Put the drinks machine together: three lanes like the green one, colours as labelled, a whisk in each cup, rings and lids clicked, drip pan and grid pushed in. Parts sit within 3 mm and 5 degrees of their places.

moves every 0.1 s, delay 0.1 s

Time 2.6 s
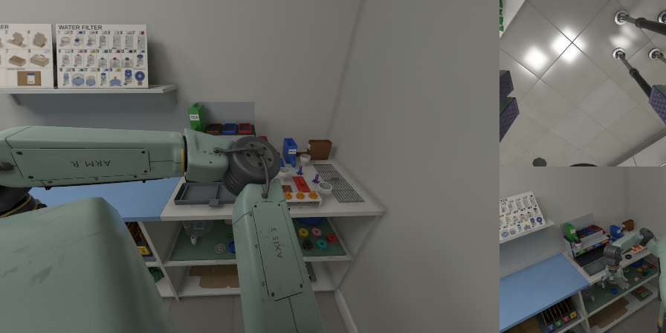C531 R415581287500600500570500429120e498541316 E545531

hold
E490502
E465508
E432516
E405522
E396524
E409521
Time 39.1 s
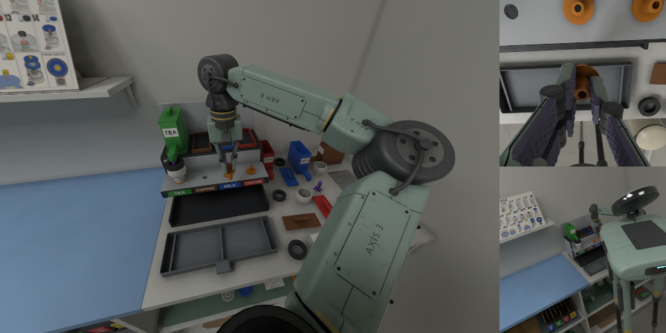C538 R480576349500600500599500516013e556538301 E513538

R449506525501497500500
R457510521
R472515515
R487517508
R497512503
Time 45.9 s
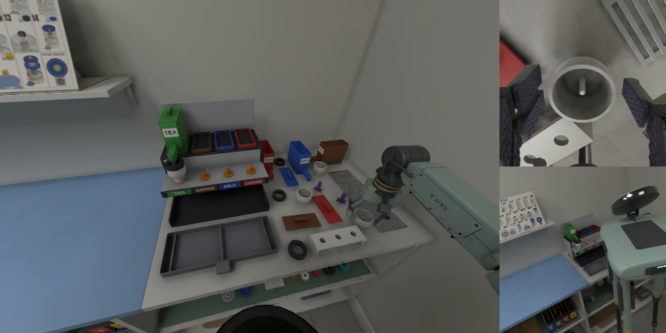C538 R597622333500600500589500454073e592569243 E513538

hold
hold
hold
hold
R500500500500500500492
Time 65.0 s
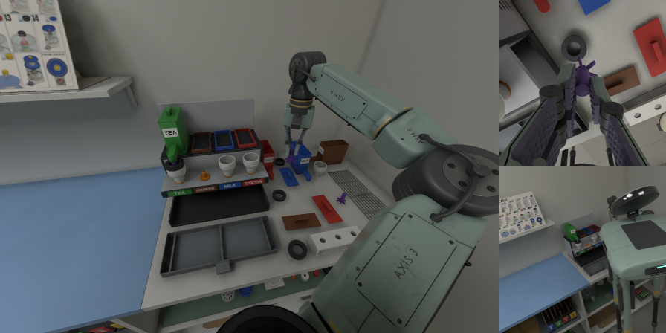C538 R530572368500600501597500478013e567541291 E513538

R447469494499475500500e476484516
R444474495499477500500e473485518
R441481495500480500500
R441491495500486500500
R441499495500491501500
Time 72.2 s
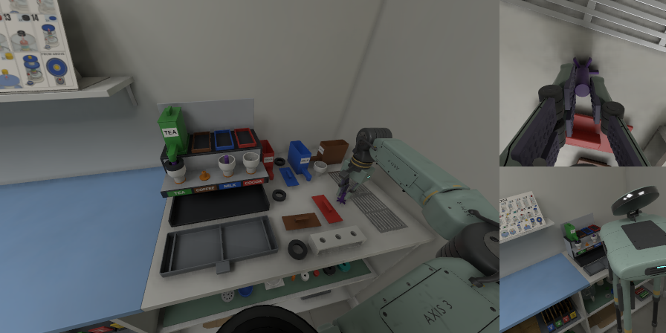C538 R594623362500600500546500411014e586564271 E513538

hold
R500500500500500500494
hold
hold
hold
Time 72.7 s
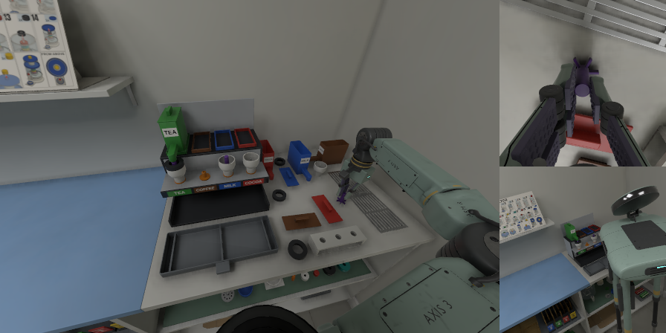C538 R594623362500600500546500411013e586564271 E513538

hold
R498485500500498500500
R493469500500496500500
R479458501500491500500
R463456502500486500500
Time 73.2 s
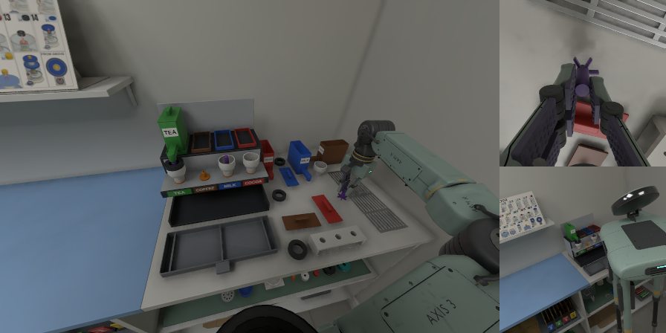C538 R590612362500600500552500415013e585559272 E513538

R452458503500481500500
R448461503500478500500
R447463504499476500500
R445464504499474500500
R446466504500474500500
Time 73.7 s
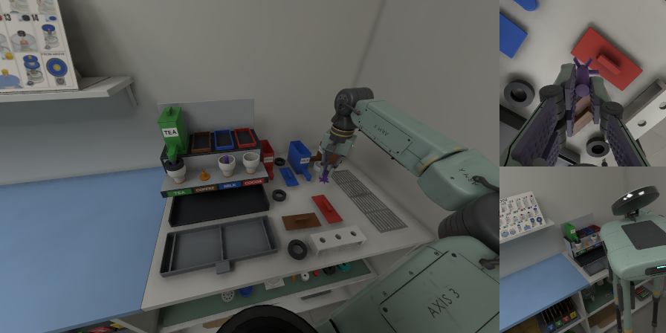C538 R563592364501600500581500442013e579549276 E513538

R444466504500473501500
R444467504500473501500
R444469504500473500500e480484522
R443471504500474500500e477484523
R441473504500476500500
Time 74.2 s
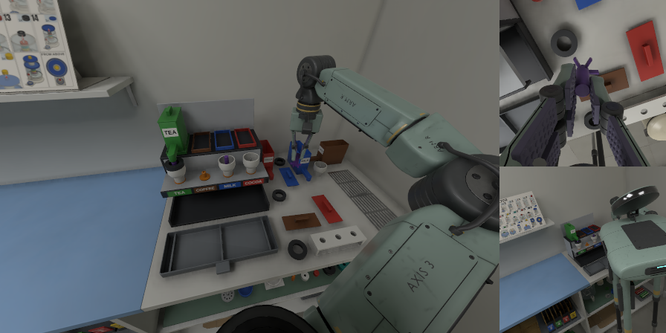C538 R536576365501600501599500483013e572543285 E513538

R441477504500478501500
R440480503500480501500
R443485503500485500500
R452492502500491500500
R469503502500496501500
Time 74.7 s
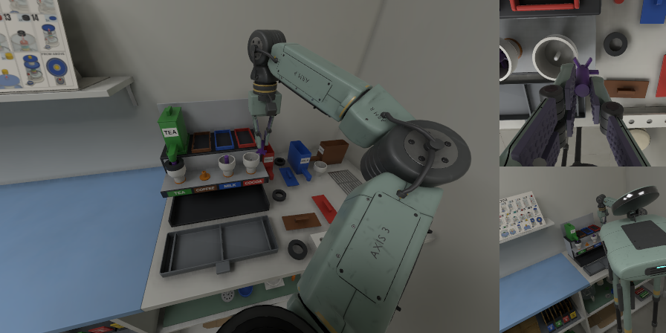C538 R506565367500600500598500518013e558537298 E513538

R485511501
R496509500
R499503500500500500500
R500500500
hold
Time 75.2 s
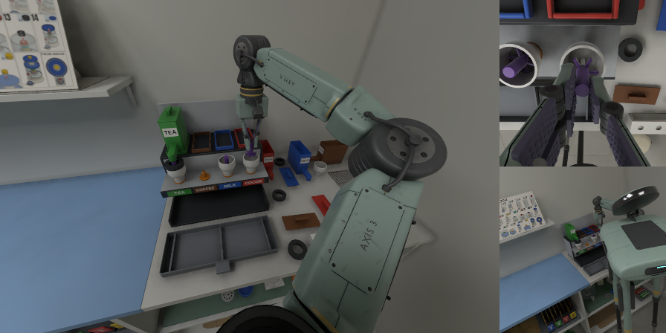C538 R499568368500600500598500520013e555538302 E513538

R501501500
R501504500
R500508500
R500512500
R500513500
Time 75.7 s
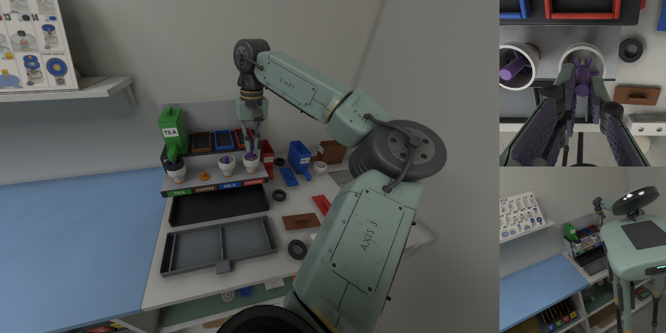C538 R500571368500600500598500520013e556539302 E513538

R500513500e504502498
R500513499
R500512500
R500511500
R500507500
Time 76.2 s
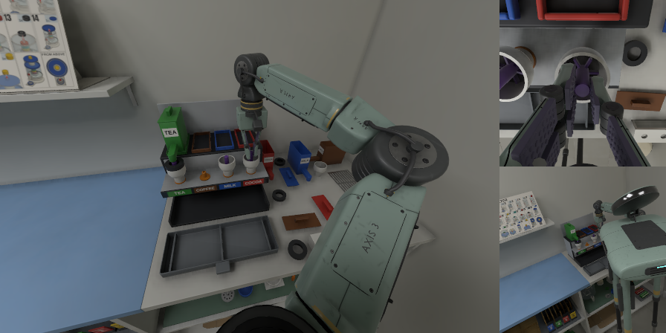C538 R500578368500600500598500520013e557541302 E513538

hold
hold
hold
R500500500500500500516
hold
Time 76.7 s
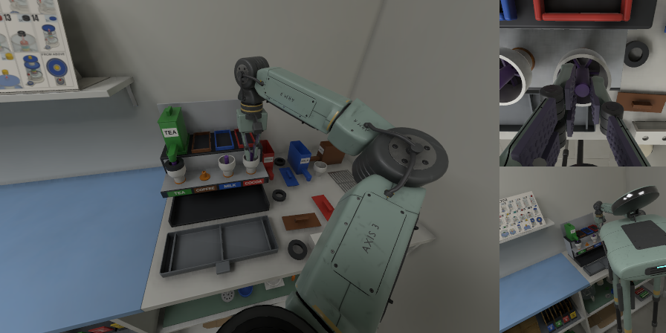C538 R500579367500600500598500520014e558541302 E513538

hold
hold
hold
hold
R501494500
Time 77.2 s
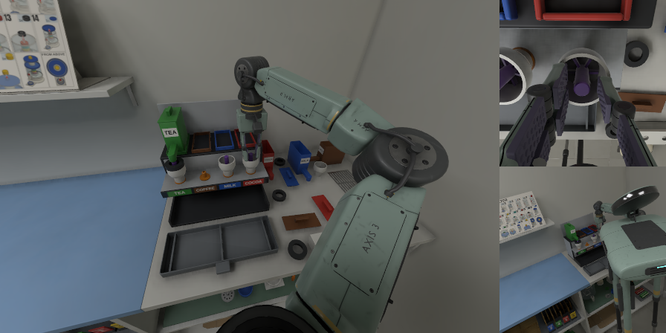C538 R500578367500600500598500520029e558541302 E513538

R501482500
R509476500500500500540
R523481499500500500540
R539497500500500500540
R551512500500500500540
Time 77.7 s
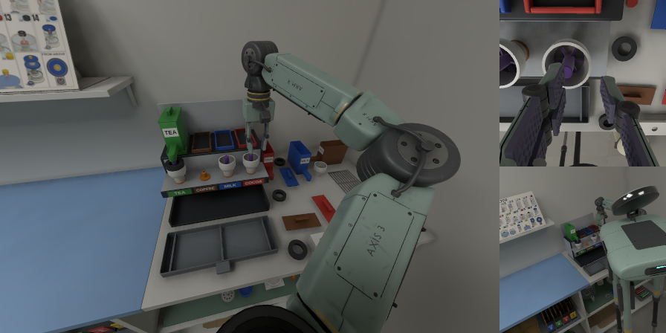C538 R507570367500600500598500520039e558539300 E513538

R553528500500500500536
R549541500500501499500
R536553499
R520560500
R509564500e514528495
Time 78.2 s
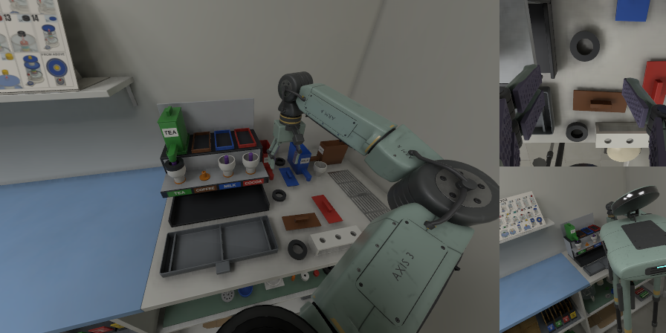C538 R530594367500600500598500519079e574553290 E513538

R500563501
R497556501500500500500
R497543501
R498527500
R499512500
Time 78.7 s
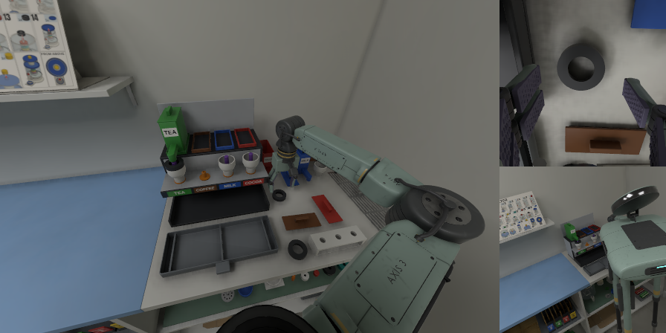C538 R530620367500600500598500519079e577564290 E513538

hold
hold
hold
hold
R500511500
R500521500
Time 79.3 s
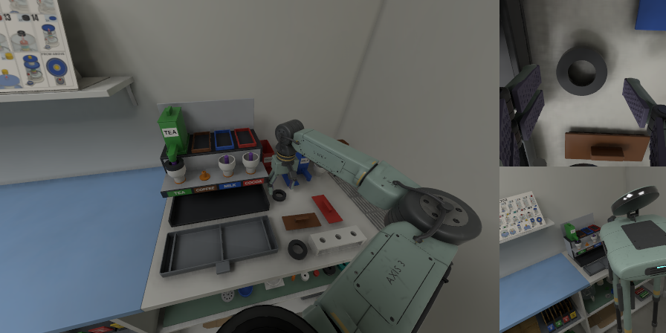C538 R530622368500600500598500519079e577565290 E513538

R499526500
R500522500
R500513500
hold
hold
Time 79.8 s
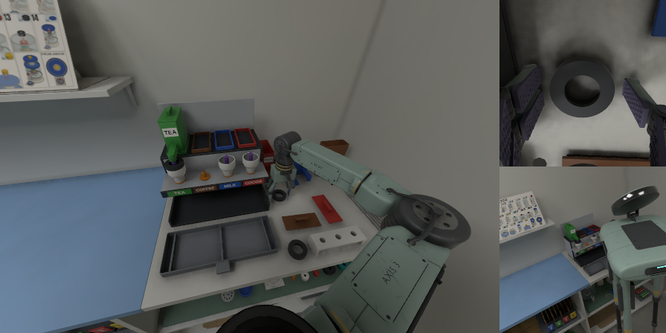C538 R530631367500600500598500519079e578570291 E513538

R500499500500500500460
R500499500500500500460
R500500500500500500460
R500500500500500500460
R500500500500500500460
R500500500500500500460
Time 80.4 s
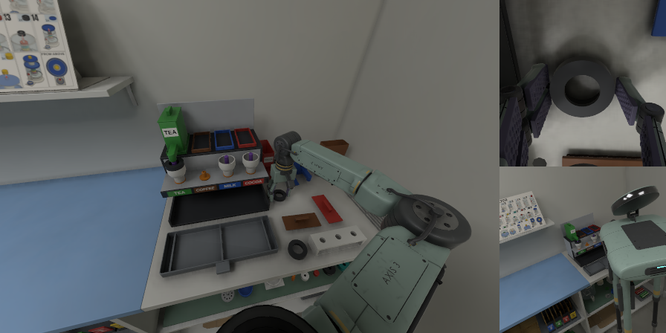C538 R530630367500600500598500519058e578570291 E513538

R500500500500500500490
R500500500500500500490
R500500500500500500490
hold
hold
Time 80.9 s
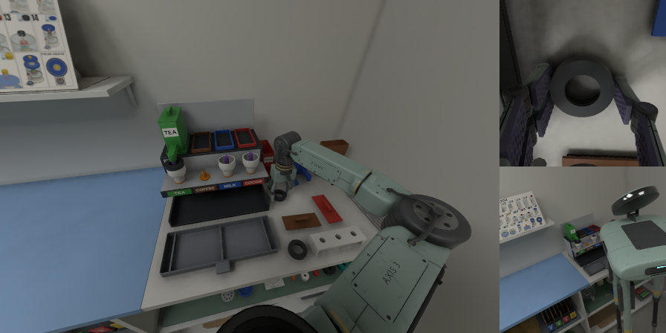C538 R530630367500600500598500519057e578570291 E513538

hold
R500483500
R500465500
R500448500
R499441500
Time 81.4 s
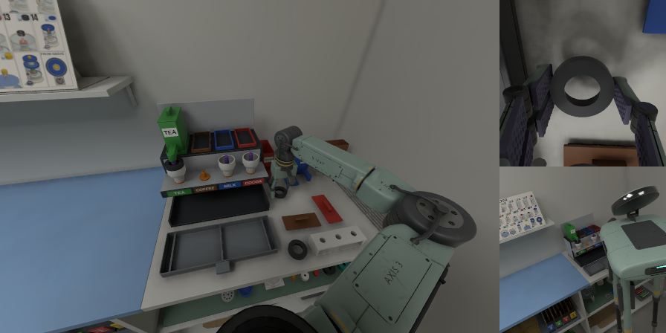C538 R530621367500600500598500519057e577563290 E513538

R498436500
R497435499
R495435499
R490437498
R477444496
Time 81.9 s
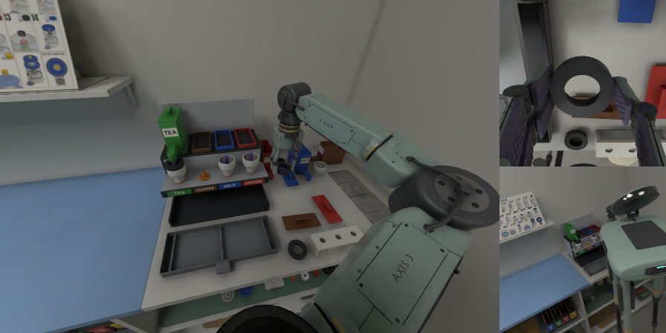C538 R529590367500600500598500519057e572550291 E513538

R463452493500499500500
R451465492
R442475493e472479516
R436489496e470484519
R435500498
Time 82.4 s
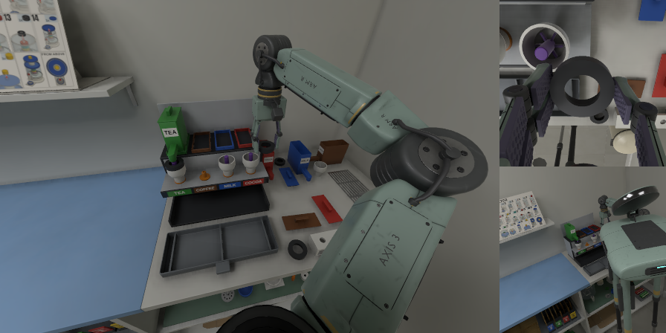C538 R505566364500600500598500520057e557536299 E513538

R440507500
R449508500
R466511500
R482514500
R495510501
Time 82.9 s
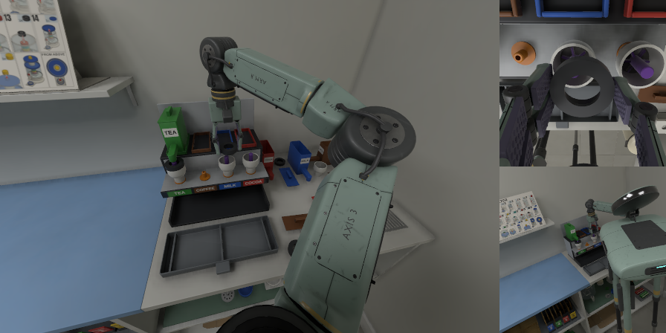C538 R479571364501600500598499520057e545536308 E513538

hold
hold
hold
R500504500
R500508499
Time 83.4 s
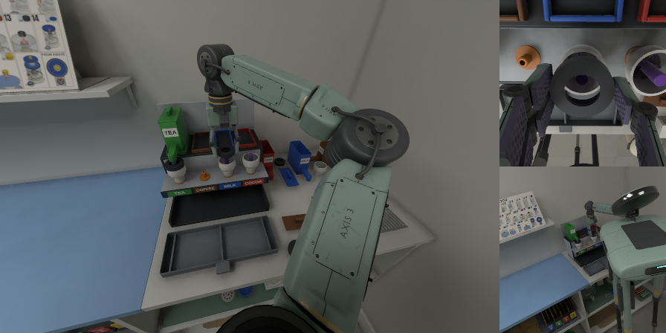C538 R479573364500600500598500520057e546536308 E513538

R500510500
R500511500
R500511500
R500511500
R500510500
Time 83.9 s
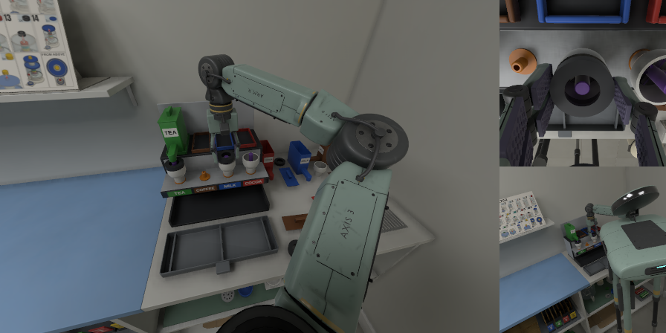C538 R479578364500600500598500520057e547538309 E513538

R500509500
R500510500
R500513500
R500514500
R500513500
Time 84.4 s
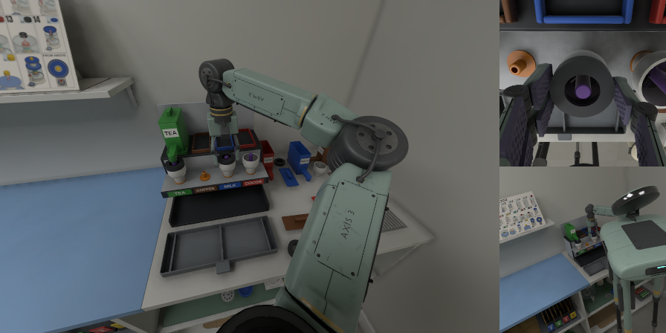C538 R478579364500600502598500520057e548539309 E513538

R501508500
R501503500
R501502500
hold
hold
R500506500
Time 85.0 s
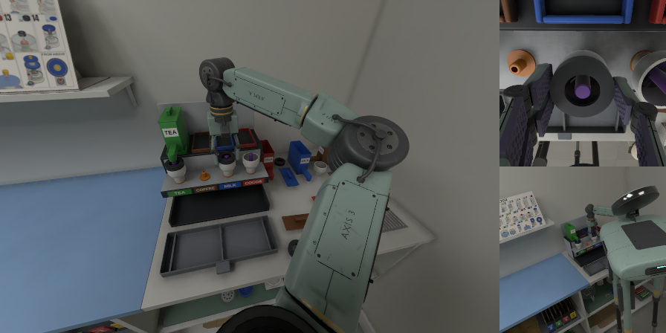C538 R479579364500600501598500520057e548539309 E513538

R500510500e501500500
R500514500
R500517500
R500518500
hold
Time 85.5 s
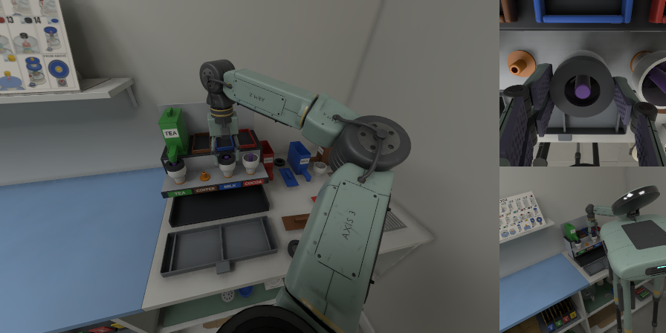C538 R478580364499600502598500519057e548539309 E513538

hold
R500517501
R500510501
R500503501
R500501501
hold
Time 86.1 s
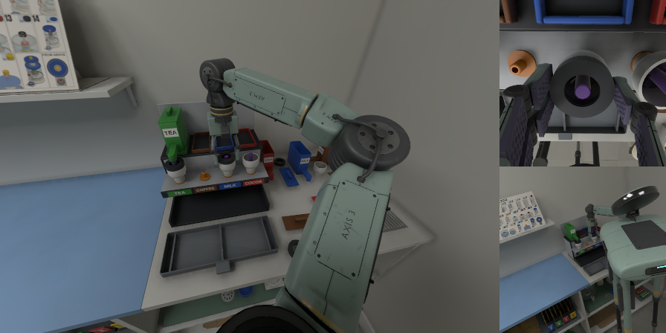C538 R479579364499600501598501520057e548539308 E513538

hold
R500507500
R500511500
R500517500
R500521500
R500522500
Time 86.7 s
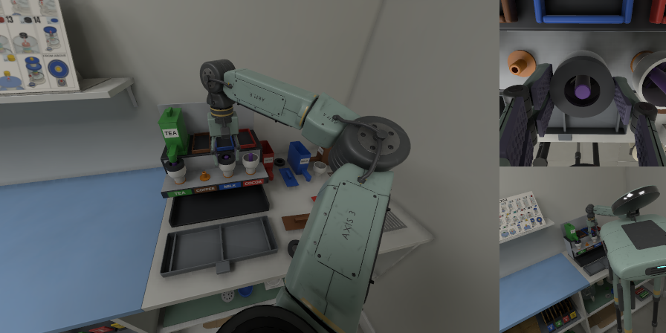C538 R478580364499600502598501520057e548540309 E513538

hold
hold
R500521501
R500512501
R500503501
R500502501
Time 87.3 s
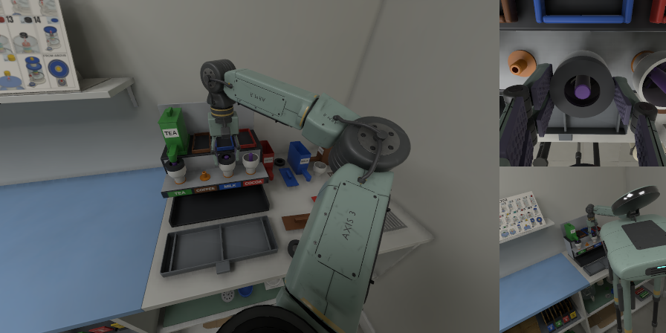C538 R479579364499600501598501520057e548539309 E513538

R501502500
hold
hold
R500494500
R500487500
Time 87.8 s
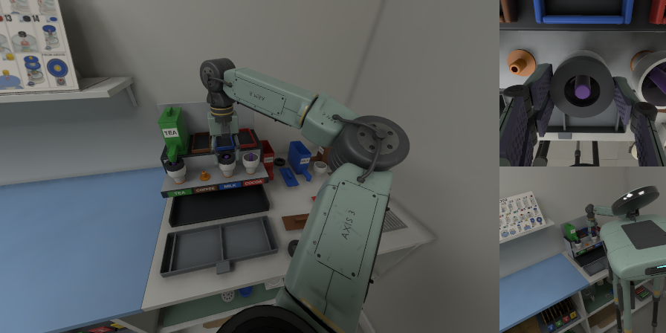C538 R479579364500600500598500520057e547539308 E513538

R499483500
R499485500
R500490500
hold
hold
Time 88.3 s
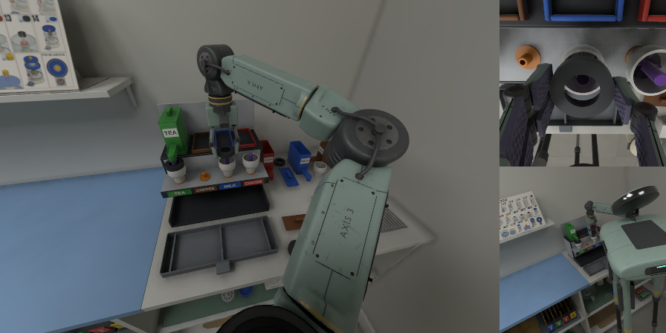C538 R479572364500600500598500520057e546536308 E513538

hold
R500504500501500501500
R501507500
R501510500
R500511500500500501500
R500512499
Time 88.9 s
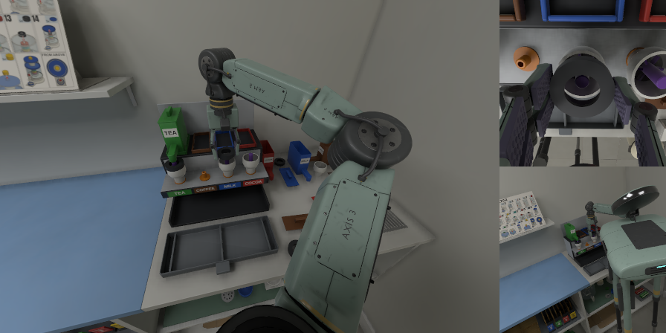C538 R479575364499600501598501520057e548538308 E513538

R500511500
R500509500
R500509500
R500509500
R500512500
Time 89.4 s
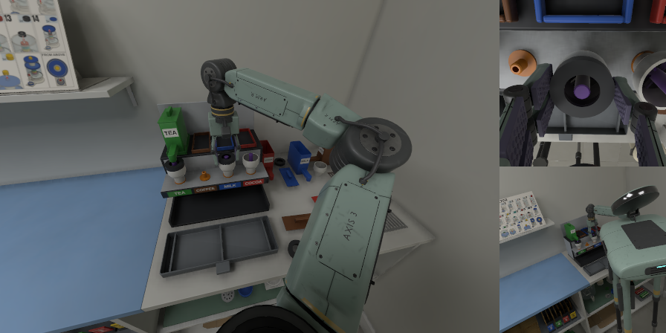C538 R479579364498600502598502520057e549540308 E513538

R500515500e501502500
R500517500
R500518500
R500517501
R501510501
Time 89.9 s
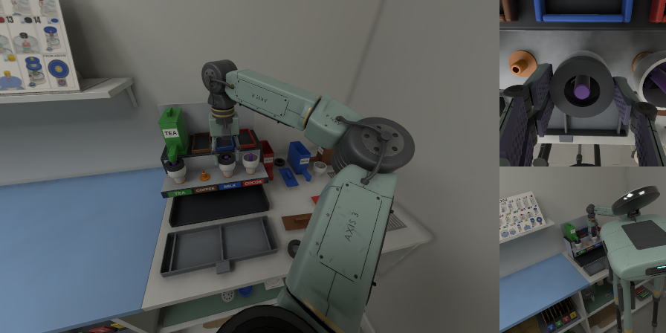C538 R479580364497600503598502520057e549540308 E513538

R500504501
R500502501
hold
hold
R500507500
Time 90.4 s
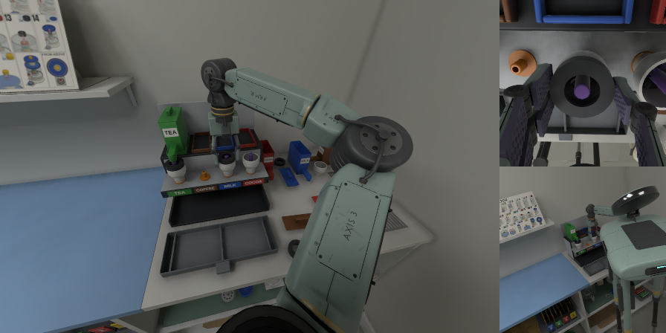C538 R479579364498600501598502520057e549539308 E513538

R500512500
R500517500
R500521500
R501522500
hold
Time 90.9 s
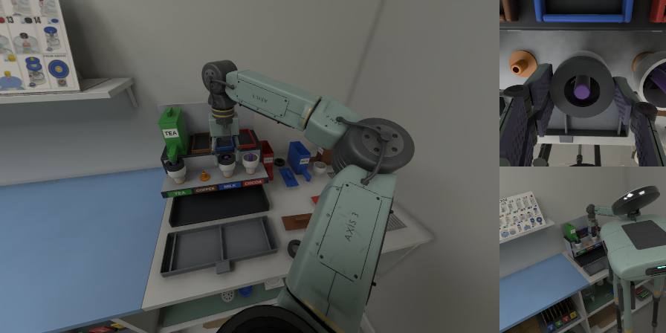C538 R479580364497600503598503520057e550540308 E513538

hold
R500520500
R501511501
R501503501
R501501500
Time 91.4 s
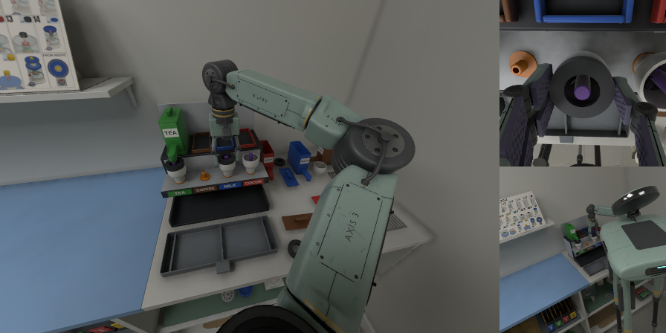C538 R479579364497600502598503520057e549540308 E513538

R501501500
hold
hold
R500494500
R500486500
R499482500
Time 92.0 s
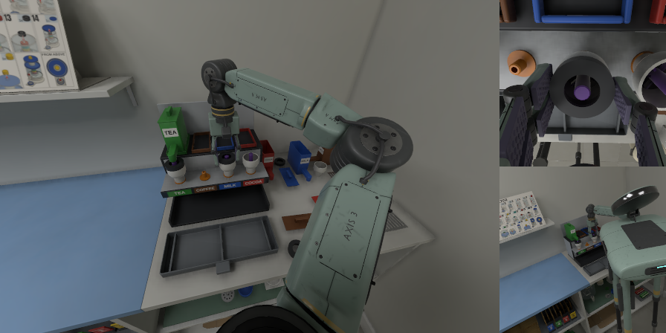C538 R479579364498600501598502520057e549539308 E513538

R500484499
R500491500
R500496500
hold
hold
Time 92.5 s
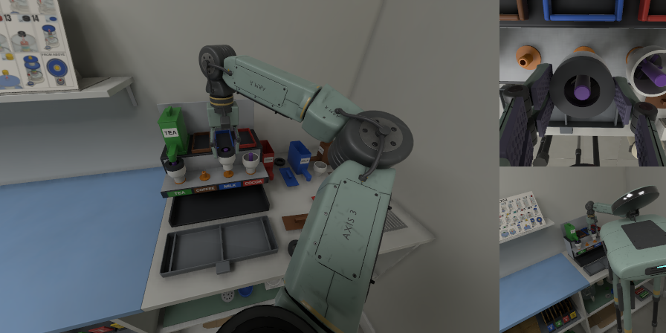C538 R479572364498600501598501520057e547537308 E513538

R500505500501500501500
R500509500
R500512500501500501500
R500513500
R500512500
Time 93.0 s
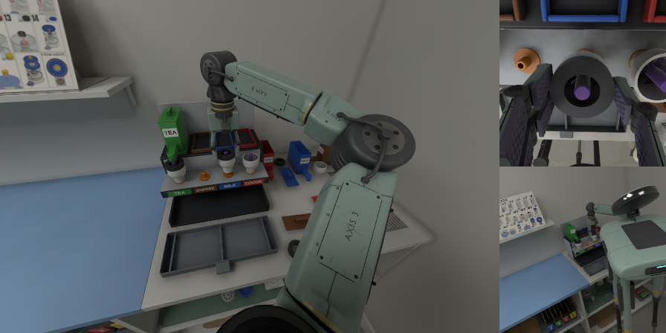C538 R479577364497600503598502520057e549539307 E513538

R500511500
R500510500
R501510500
R501513500
R500516500
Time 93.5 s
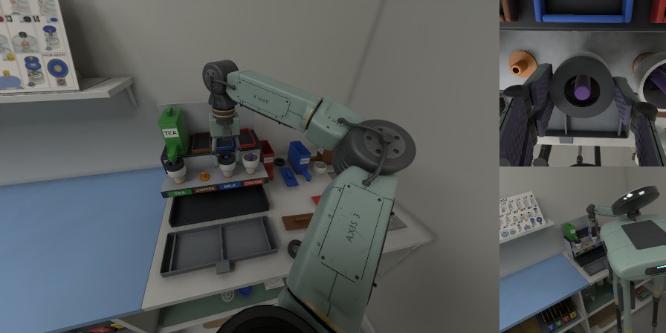C538 R479580364496600504598503520057e550541308 E513538

R500517500
R500515500e501502500
R500509500e499499499
R500502500
R500501500
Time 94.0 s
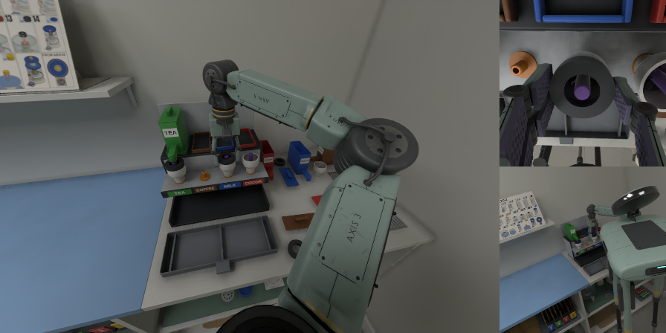C538 R479579364496600503598503520057e550539307 E513538

hold
hold
R500506500
R500510500
R500516500
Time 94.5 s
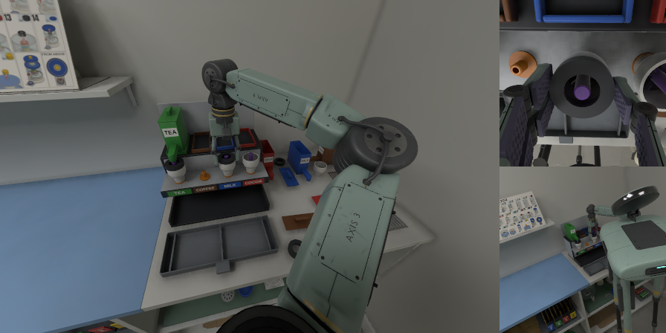C538 R479580364496600504598503520057e550540308 E513538

R500520500
R500521500
hold
hold
R500519500
R500511501
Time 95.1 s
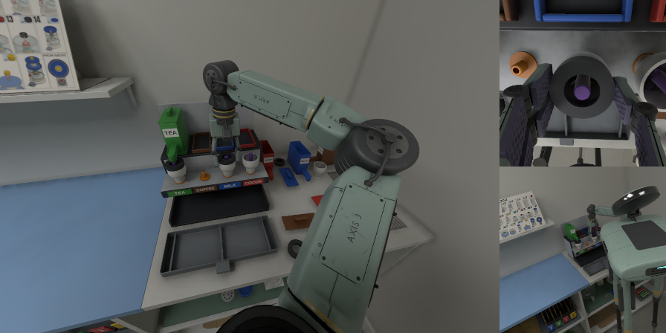C538 R479580364496600505598503520057e550540308 E513538

R500503501
R500501501
hold
R501501500
hold
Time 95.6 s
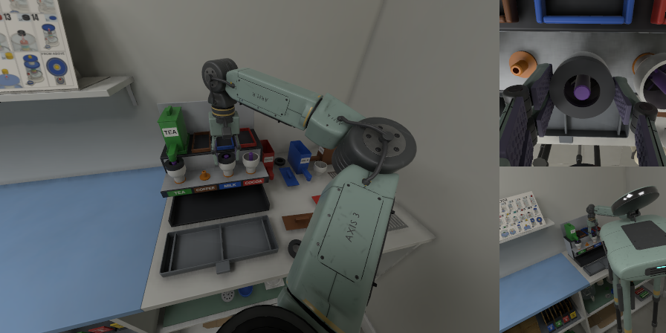C538 R479579364497600503598503520057e550539307 E513538

R501500500
R500494500
R500486500
R499482499
R499484499
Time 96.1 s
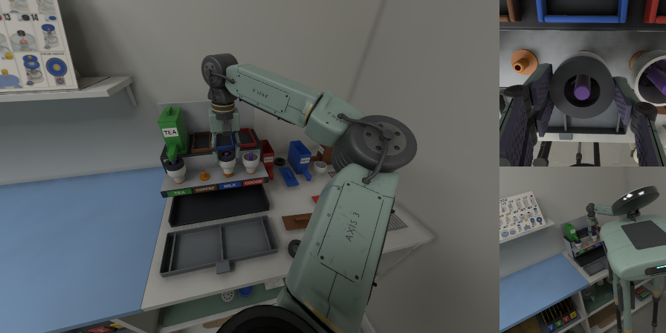C538 R479576364497600503598503520057e549538307 E513538

R500491500
hold
R500500500
hold
R500498500
R503490498
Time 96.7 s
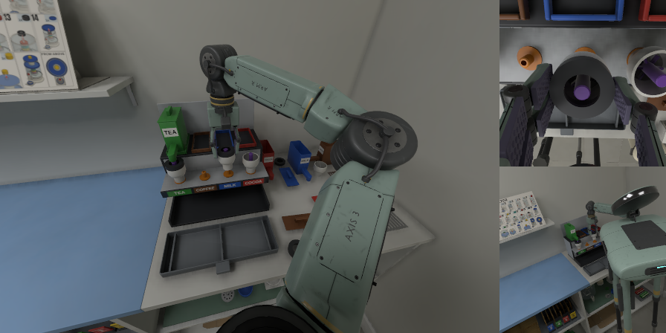C538 R479572363497600503598502520057e548537307 E513538

R508483495e503500498
R521485487e516507493
R535492478
R548501473
R553509472e543510464
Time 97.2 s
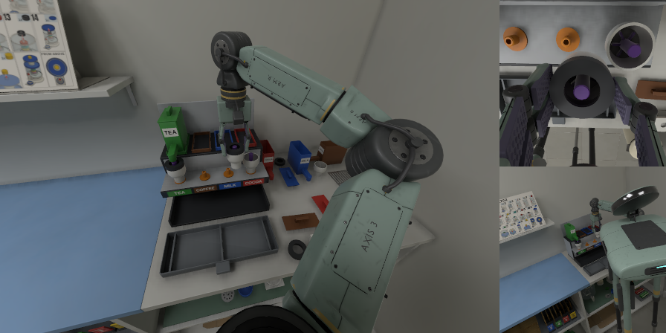C538 R490567357497600503598502520057e554538303 E513538

R553520478e540512462
R551528484e536518465
R550537491e532525470
R546542497
R539547504
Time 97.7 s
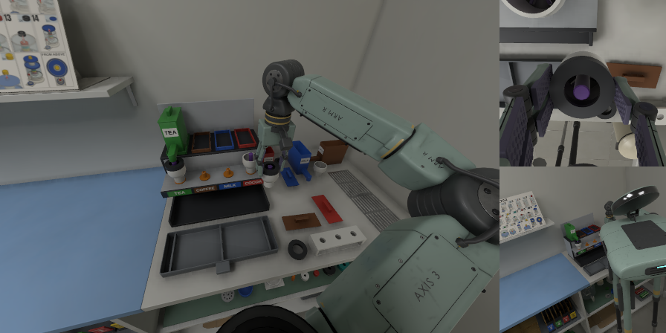C538 R517581348497600503598503520057e575547284 E513538

R533550509
R528552515
R523553520
R518553523
R515553525
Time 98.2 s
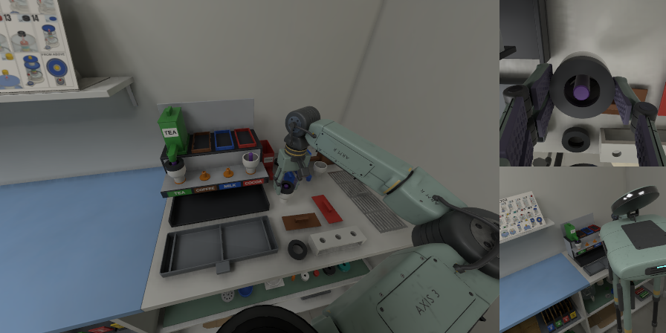C538 R533611356497600502598503520057e583567280 E513538

R512547522
R509539517
R506544512
R502535506
R501531502
